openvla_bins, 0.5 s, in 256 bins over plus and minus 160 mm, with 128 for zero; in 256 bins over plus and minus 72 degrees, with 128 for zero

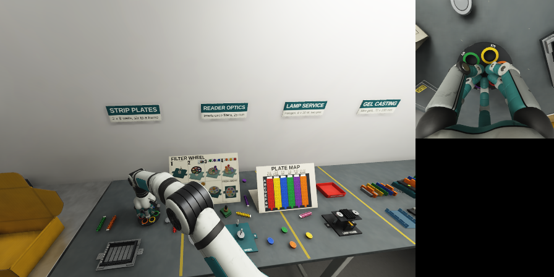R -323 407 786, 0 89 45, -99 5 -10, 11, tips 0 -15 146, 14 -4 146, 8 10 146, -8 10 146, -13 -4 146. Base. Head -6 27. Camera 1601, 0 -89 -45

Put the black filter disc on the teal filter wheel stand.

128 117 122 128 128 128 0 128 128 128 128 128 128 128 128 128 128 128 128 128 128 128 128 128 128 128 128
